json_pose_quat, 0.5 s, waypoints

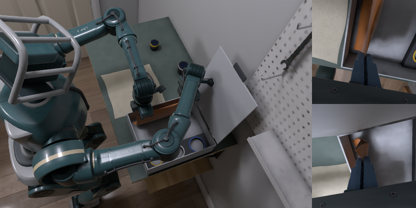R 559 -48 116, 0 0 -100, 0 -100 0, 2. L 360 -51 116, 0 1 -100, 0 -100 -1, 2. Base. Camera 164 -510 1119, 24 42 -87, 93 -36 7
{"right": {"position": [0.559, -0.048, 0.116], "rotation": [0.002, -1.000, 0.002, 0.001], "gripper": 0.002}, "left": {"position": [0.360, -0.051, 0.116], "rotation": [0.005, -1.000, 0.001, 0.001], "gripper": 0.002}, "base": [0.000, 0.000, 0.000]}

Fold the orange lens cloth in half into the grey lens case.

{"right": {"position": [0.560, -0.105, 0.071], "rotation": [0.002, -1.000, 0.001, 0.002], "gripper": 0.000}, "left": {"position": [0.361, -0.107, 0.071], "rotation": [0.004, -1.000, 0.001, 0.000], "gripper": 0.000}}
